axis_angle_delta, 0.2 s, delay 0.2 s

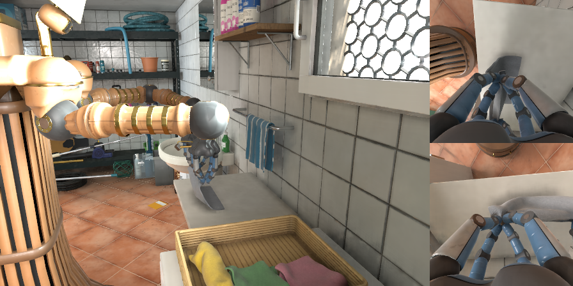R 583 -48 136, 0 0 -100, 80 60 0, 7, tips 0 -11 179, 18 0 177, 2 15 177, -13 4 179. L 593 143 137, 1 0 -100, 69 72 1, 5, tips 0 5 179, 11 -3 179, -2 -20 177, -19 1 178. Base. Camera 253 -1242 611, 29 92 -25, 95 -30 -1

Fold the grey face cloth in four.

right position: -3.6 0.1 -1.4; rotation: -0.11 0.99 -0.07 0.2; gripper: 0.0; thumb: 0.0 1.2 -0.7; index: -1.5 0.1 -0.8; middle: -0.2 -1.4 -0.8; ring: 1.9 -0.3 -1.1
left position: -3.6 0.2 -1.4; rotation: -0.06 0.99 -0.15 0.2; gripper: 0.0; thumb: 0.0 -1.3 -0.8; index: -2.1 0.3 -1.2; middle: 0.1 1.5 -0.8; ring: 1.7 0.0 -0.9
base: 0.0 0.0 0.0
